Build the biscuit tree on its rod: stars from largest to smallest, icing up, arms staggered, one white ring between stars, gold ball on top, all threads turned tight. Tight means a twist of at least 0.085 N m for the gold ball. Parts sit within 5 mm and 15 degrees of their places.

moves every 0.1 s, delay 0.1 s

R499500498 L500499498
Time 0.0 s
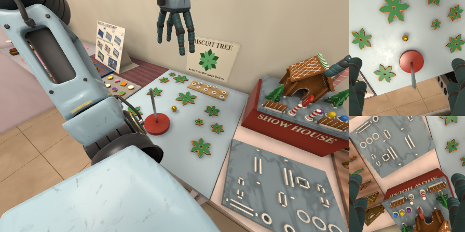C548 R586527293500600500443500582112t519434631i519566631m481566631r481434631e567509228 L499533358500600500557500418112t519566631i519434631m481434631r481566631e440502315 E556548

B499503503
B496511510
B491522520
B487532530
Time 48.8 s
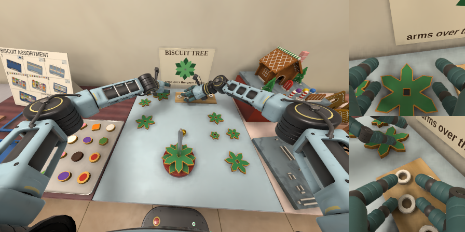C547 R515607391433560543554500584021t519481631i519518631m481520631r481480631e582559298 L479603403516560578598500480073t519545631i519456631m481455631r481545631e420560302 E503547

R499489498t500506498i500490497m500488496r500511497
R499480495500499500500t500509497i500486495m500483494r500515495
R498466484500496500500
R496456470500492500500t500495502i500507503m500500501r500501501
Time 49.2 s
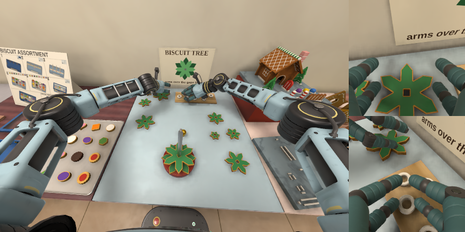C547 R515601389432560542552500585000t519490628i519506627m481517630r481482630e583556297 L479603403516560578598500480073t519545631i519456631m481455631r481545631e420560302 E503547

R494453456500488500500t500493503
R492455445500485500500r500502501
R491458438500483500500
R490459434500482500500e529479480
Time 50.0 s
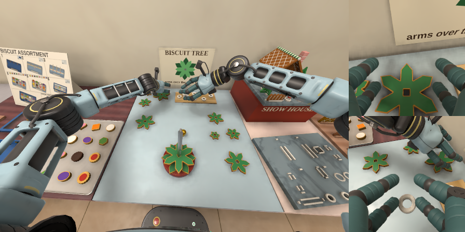C547 R510575352422560517521500598018t519483631i519517631m481519632r481481632e602543285 L479603403516560578598500480073t519545631i519456631m481455631r481545631e420560302 E503547

R490460433500481500500m500496499
R490460433499481500500e512487485
R490460433499481500500m500495498r500505498e509486487
R490460433499481500500
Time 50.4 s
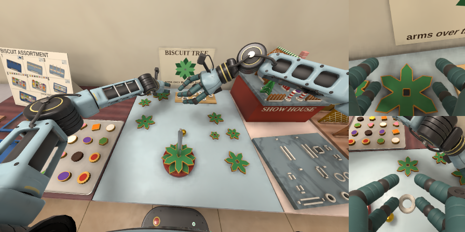C547 R507563332420560502502499600019t519483631i519517631m481519631r481481632e607539280 L479603403516560578598500480073t519545631i519456631m481455631r481545631e420560302 E503547

R490463432499481500500
R490468431500480500500m500495499r500505498
R490478429499480500500m500494499e505495492
R491488430499481500500e505496492
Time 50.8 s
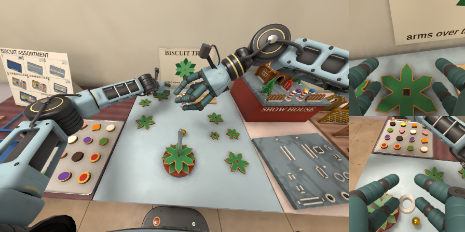C547 R504554311421560487483499599019t519483631i519517631m481519632r481482631e609536276 L479603403516560578598500480073t519545631i519456631m481455631r481545631e420560303 E503547

R493497440499484500500m500494498r500505498
R495502454500488500500m500494498
R497502471500492500500r500506498
Rm500494498
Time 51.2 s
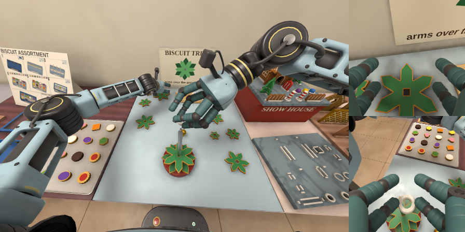C547 R503554297424561477471500596019t519483631i519517631m481518631r481482631e611536274 L479603403516560578598500480073t519545631i519456631m481455631r481545631e420560303 E503547

Rm500493498
hold
hold
Rr500507499
R499500499 L500500499
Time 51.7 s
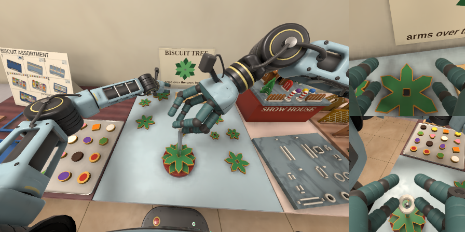C547 R503554296424560476470500595019t519483631i519517631m481518631r481481631e611536274 L479603403516560578598500480073t519545631i519456631m481455631r481545631e420560303 E503547

R498503499 L500505498
R497506499 L500512498
R497510498m500493497 L499517498
R498512498m500492497r500508497 L499519499
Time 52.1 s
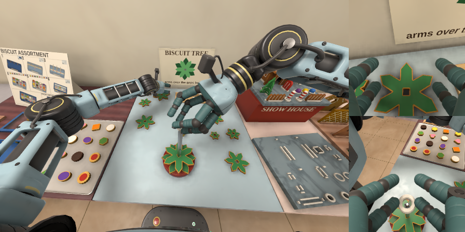C547 R502556296424560476470500595019t519483631i519517631m481518631r481482632e611536275 L479606403516560578598500480073t519545631i519456631m481455631r481545631e420561303 E503547

R499514498 L500516500
R499515499 L500513501t500497497i500504494m500504494r500496494
R500518499 L501510503t500488486i500515482m500516482r500484482
R500523499 L501508504500499500500t500486485i500513487m500514487r500487487
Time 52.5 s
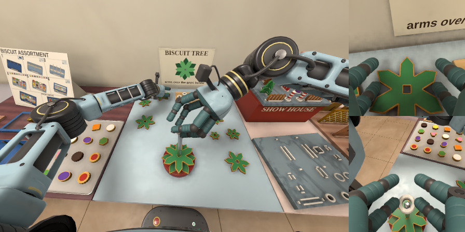C547 R502560296424560476470500595019t519483631i519517631m481518631r481482631e611538275 L479610404516560578598500480068t519542629i519458628m481457628r481542628e421563303 E503547

R500534499 L501506504t500497499i500502502m500504502r500497502
R499545499e502515502 L501505504t500503508i500500508m500507507r500493507
R500553499e502517502 Lt500503508i500501507m500509506r500492506
R499558500m500491498e501518503 L500507504500500500500t500497496i500505495m500510495r500490495
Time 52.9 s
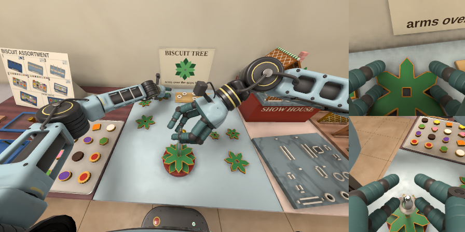C547 R502573297424560476470500595019t519483631i519517631m481519631r481483631e612543277 L479611406515560578598500481054t519536627i519466626m481461626r481539626e423564304 E503547

R499559501r500507498 L500507503t500497494i500503494m500509494r500491494
R499557501m500490497 L500504503
R500547500m500490497 L499495500t500500498i500500498m500510497
R500535499 L499484498500501500500t500499499i500501499m500511498r500489498
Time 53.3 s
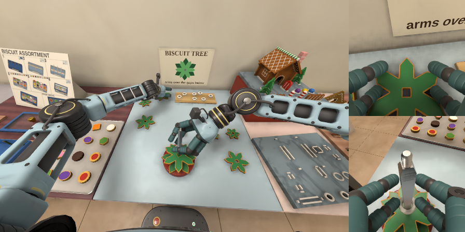C547 R502588297424560476469500595019t519483631i519517631m481519631r481482631e612549277 L479611406515560578598500481047t519533621i519470621m481460621r481539621e424564304 E503547

R500523499m500490497 L501466491501506500500i500503498m500513497r500488497
R499514498t500494500i500506500m500496498r500502498 L503451482501511500500t500498499m500514497r500487497
Rt500492500i500508500m500500498r500498498 L505450472501517500500t500498500i500504499m500515497r500486497
Rt500493500m500502498r500497498 L507457465500522500500t500497499i500504499m500516496r500484496
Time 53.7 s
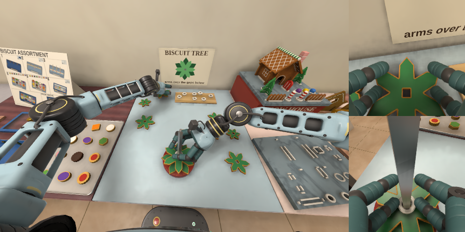C547 R502596296424560476470500595024t519479631i519520631m481518631r481481631e612552277 L480602403520560577597500474043t519532620i519472619m481460621r481539621e417559302 E503547

R500501499m500503499r500497499 L508465462500525500500
R500499499m500503499r500497500 L509471459500527500500
R501492499m500505501r500496501 L509474458500527500500
R505483500m500505501 L509475458500527500500
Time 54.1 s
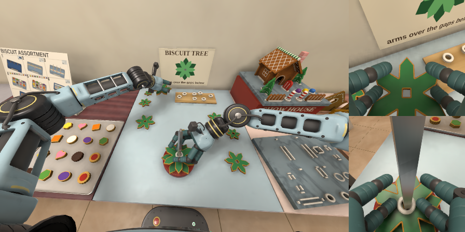C547 R502596296424560476470500595035t519474631i519525631m481522630r481477630e612552277 L483590390541560568585501448038t519529619i519475618m481460621r481539621e407555297 E503547

R522478506e512493484 L509476458500527499500
R540477513m500502501e517494475 L509476458500527499500
R554479523 L510476458500528500500
R557481533 L510476458500528500500
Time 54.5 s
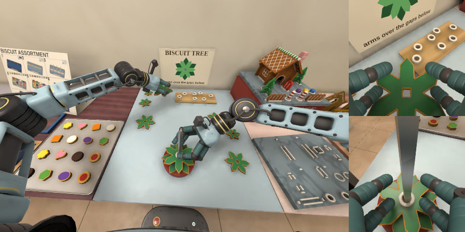C547 R511589300424561476470500595035t519474631i519525631m481526631r481475631e617550270 L487583377559560554568501426038t519529619i519475618m481460621r481539621e400553293 E503547

R550484546 L510476458499528500500
R540488558e499501504 L509477458499528500500e493499495
R530492565e483498526 L509477458499528500500
R524494567 L509477459500528499500
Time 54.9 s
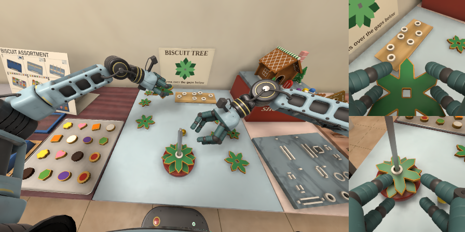C547 R524586313424560476470500595035t519474631i519525631m481526631r481475631e617550271 L489577366570561538547501412038t519529619i519475618m481460621r481539621e397553291 E503547

R518496557 L509476458500528499500
R513497543 L509476458500528499500
R507498525 L509476457500528500500
R504499512 L510476457500528500500
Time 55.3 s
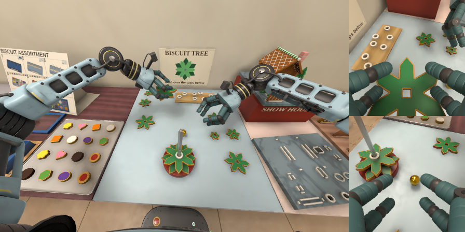C547 R530584331424560475469500595035t519474631i519525631m481526631r481475631e611550278 L493569351579560514517501401038t519529619i519475618m481460621r481539621e398554290 E503547

L509476457499528500500
L509476458499527500500
R500500500 L509476458499527500500
L509477458500527500500
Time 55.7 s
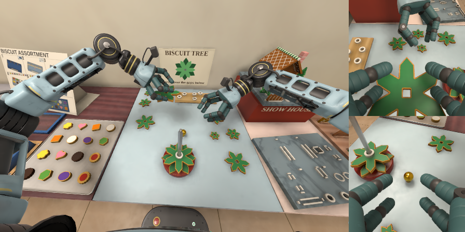C547 R530584333424560476470500595035t519474631i519525631m481526631r481475631e610550279 L496562338579561491488500401038t519529619i519475618m481460621r481539621e400553293 E503547

L509478458500528500500e517493511
L509480457500528499500e517493511
L510483457499528500500
L510487456499528500500
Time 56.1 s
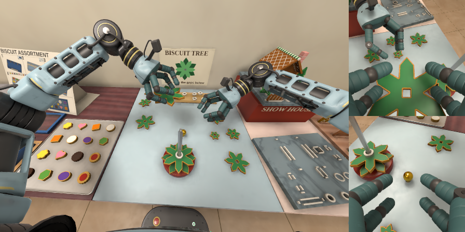C547 R530585333424560476470500595035t519474631i519525631m481526631r481475631e610550279 L499557327574561472464501407038t519529619i519475618m481460621r481539621e405551296 E503547

L510491456499527500500
L510495456500527500500
L510499455500527500500
L510502455500527500500
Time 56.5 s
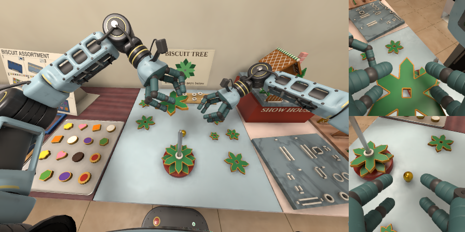C547 R530585333424560476470500595035t519474631i519525631m481526631r481475631e610550279 L502555311561561449436500423038t519529619i519475618m481460621r481539621e411552299 E503547

L510504455500527500500e522501509
Re498500502 L510505456500526500500
L508505463500521500500
L506503472499516500500
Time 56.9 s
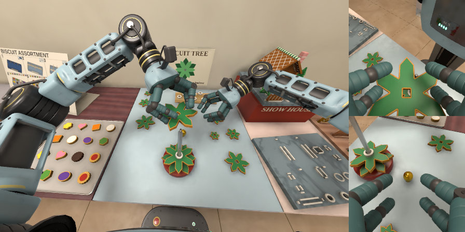C547 R530584333424560476470500595035t519474631i519525631m481526631r481475631e610549279 L505555299547561436419500441038t519529619i519475618m481460621r481539621e417550302 E503547

L503502483
hold
L500500496500502500500
L499500498
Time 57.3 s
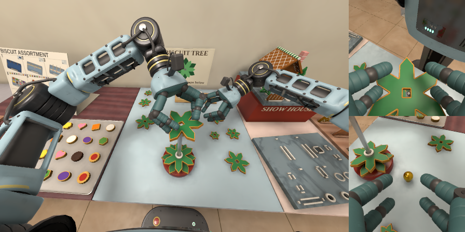C547 R530584333424560476470500595035t519474631i519525631m481526631r481475631e610549279 L506556294539560431413500450038t519529619i519475618m481460621r481539621e420551303 E503547

hold
hold
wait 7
L499503498501500500500
L498506497502501501500
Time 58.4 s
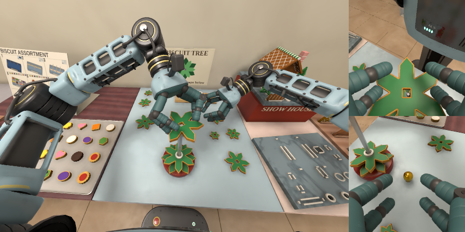C547 R530584333424560476470500595035t519474631i519525631m481526631r481475631e610549279 L506556294539561431413500451038t519529619i519475618m481460621r481539621e419551303 E503547

L498510497
L498513497
L499515498501500500500
L499516498
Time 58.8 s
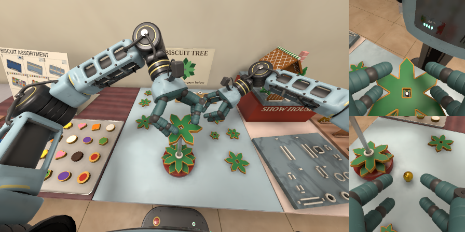C547 R530584333424560476470500595035t519474631i519525631m481526631r481475631e610549279 L506560293538562431413500451038t519529619i519475618m481460621r481539621e419552302 E503547

L499516499
L499517499
L499523499
L499531499
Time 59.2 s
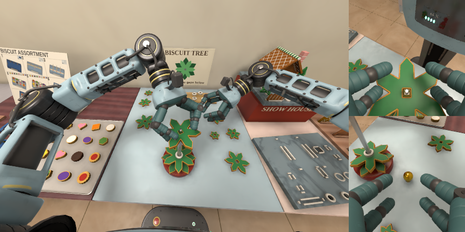C547 R530584333424560476470500595035t519474631i519525631m481526631r481475631e610549279 L506566293538562432413500451038t519529619i519475618m481460621r481539621e418555302 E503547

L499543499
L499552499e494522496
L500559499t500502499i500496500m500510497r500490497e495525495
L500559499t500504499i500494500m500508497r500492497e496523495
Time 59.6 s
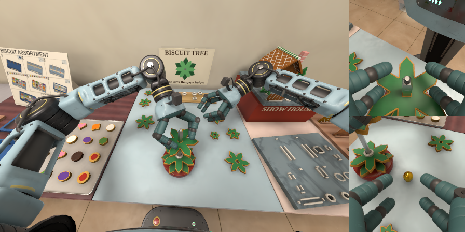C547 R530584333424560476470500595035t519474631i519525631m481526631r481475631e610549279 L506582293538562431413500451040t519530619i519474618m481462620r481538620e416562301 E503547

L500550498t500503500i500495500m500508498
L499539498m500508498
L499525498
L499515499t500500499i500500499
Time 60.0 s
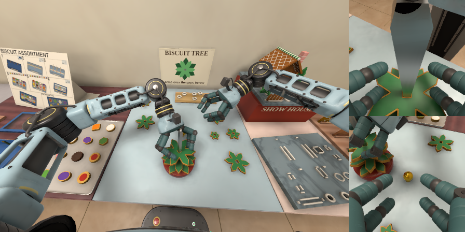C547 R530584333424560476470500595035t519474631i519525631m481526631r481475631e610549279 L506594293538562431413500451046t519532619i519470618m481462620r481538619e415568299 E503547

L499508499m500509498r500491498
L499503500
L498499503t500503504i500496504m500505502r500495502
L497495505t500508509i500489510m500497508r500503508
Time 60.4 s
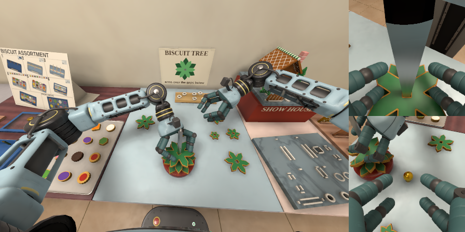C547 R530584333424560476470500595035t519474631i519525631m481526631r481475631e610549279 L505596293538562432413500451048t519533619i519470618m481462620r481538620e415569299 E503547

L496495505t500511511i500484512m500494510r500505510
Lt500511508i500487509m500491509r500509509
Lm500491506r500508506
Lt500503502i500497502r500506504
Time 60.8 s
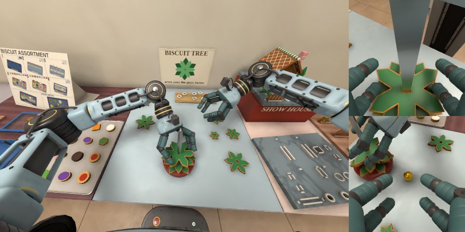C547 R530584333424560476470500595035t519474631i519525631m481526631r481475631e610549279 L505595295538562432413500451077t519547630i519453630m481452631r481548631e415568299 E503547

L500499499m500499501r500501501
hold
Lm500502499r500498499
hold
L499498499
L499491500
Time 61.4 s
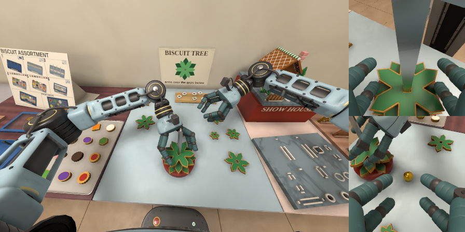C547 R530584333424560476470500595035t519474631i519525631m481526631r481475631e610549279 L505594295538562432413500451078t519547631i519453631m481453631r481547631e415568299 E503547

L497483503
L489478518
L480477536
L476480552500496500500
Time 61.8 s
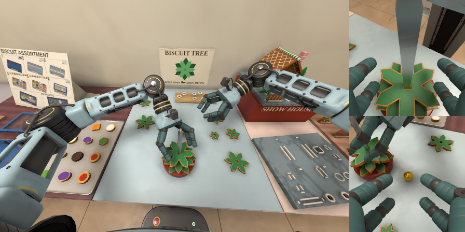C547 R530584333424560476470500595035t519474631i519525631m481526631r481475631e610549279 L502589299538562432413500451078t519547631i519453631m481453631r481547631e415566300 E503547

L476484561500492500500t500506500i500494500m500494500r500506500e508497504
L484491561500486500500t500518500i500482500m500482500r500518500e508500503
L492497558500480500500t500515500i500482500m500482500r500518500
L500502554500476500500t500511500
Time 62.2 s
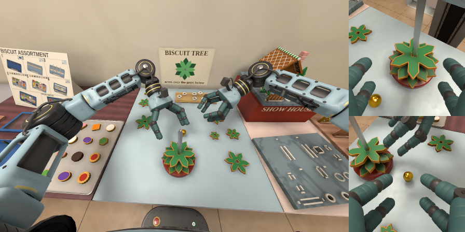C547 R530584333424560476470500595035t519474631i519525631m481526631r481475631e610549279 L497585320548562438421500439110t519563631i519437631m481437631r481563631e417565301 E503547

L504505550500474500500t500504500
L506507549500473500500
L507507548500473500500
L507507548500473500500
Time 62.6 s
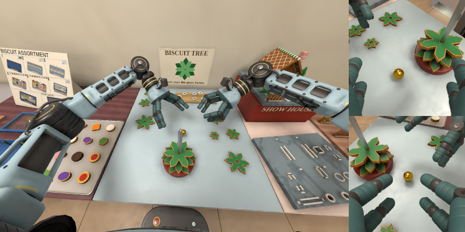C547 R530584333424560476470500595035t519474631i519525631m481526631r481475631e610549279 L499587336564561453441499419112t519566632i519434631m481434631r481566631e418565301 E503547

L507507548501473500500
L507507547501472500500
L508508547501472499500
L508508547501472499500
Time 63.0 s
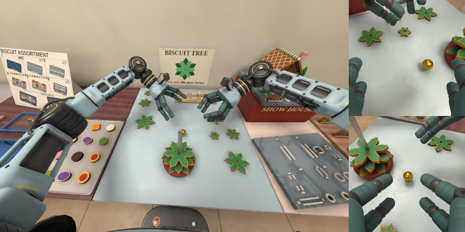C547 R530584333424560476470500595035t519474631i519525631m481526631r481475631e610549279 L501589349573561470463499407112t519566632i519434631m481434631r481566631e420565302 E503547

L507508548501472499500
L507507548501473500500
L507507547501473500500
L507507547501473500500
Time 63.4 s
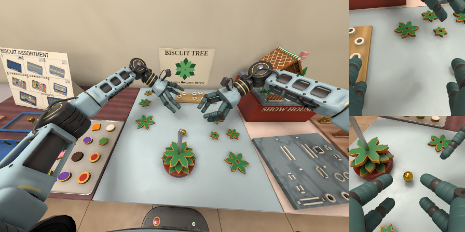C547 R530584333424560476470500595035t519474631i519525631m481526631r481475631e610549279 L503591365579561492490500400112t519566632i519434631m481434631r481566631e423565303 E503547

L508507547501472499500
L508507547501472499500
L507506547501472499500
L507506547501473499500
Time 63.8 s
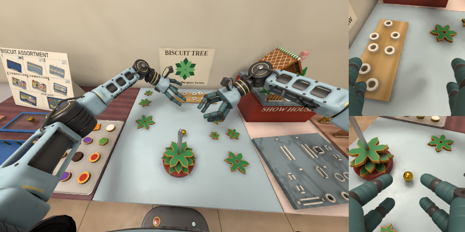C547 R530584333424560476470500595035t519474631i519525631m481526631r481475631e610549279 L506594380578561515519500402112t519566632i519434631m481434631r481566631e427565304 E503547

L507506544501474500500
L506505537501478500500
L504504527501483500500
L502502516501489500500
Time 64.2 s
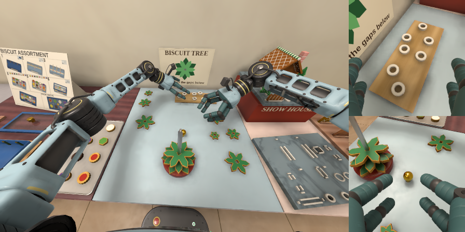C547 R530584333424560476470500595035t519474631i519525631m481526631r481475631e610549279 L508596394572560534543500410112t519566632i519434631m481434631r481566631e435564305 E503547

hold
hold
hold
hold
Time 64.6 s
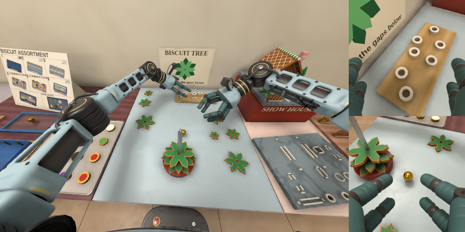C547 R530584333424560476470500595035t519474631i519525631m481526631r481475631e610549279 L508596396571560537546500411112t519566632i519434631m481434631r481566631e436563305 E503547

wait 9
Lt500494499i500506500m500506500r500494500
Lt500488499i500512500m500513500r500488500
Li500512500m500512500r500489500
L499500499t500489500i500511500m500511500r500489500
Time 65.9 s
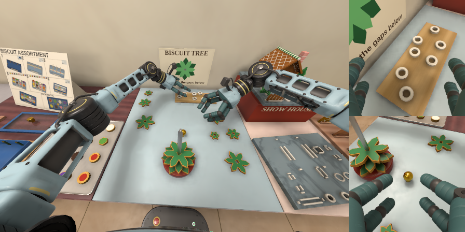C547 R530584333424560476470500595035t519474631i519525631m481526631r481475631e610549279 L508596396571560537546500411099t519557631i519442631m481443631r481558632e436563305 E503547

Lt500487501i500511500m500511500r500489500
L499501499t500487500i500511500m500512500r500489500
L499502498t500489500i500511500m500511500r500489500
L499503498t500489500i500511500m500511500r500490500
